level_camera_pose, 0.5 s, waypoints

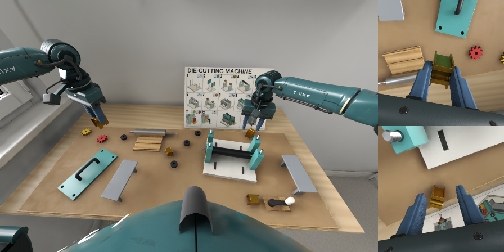R 269 434 431, 3 100 -1, -95 4 30, 44. L -318 330 370, -1 100 0, -89 -1 45, 27. Base. Camera 540, 0 71 71, 100 0 0
R567609358503600499405504530044 L421582342499600500411499545027 B500500500

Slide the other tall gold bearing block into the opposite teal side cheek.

R575613365499600500431499573044 L457581340499600500407499536001
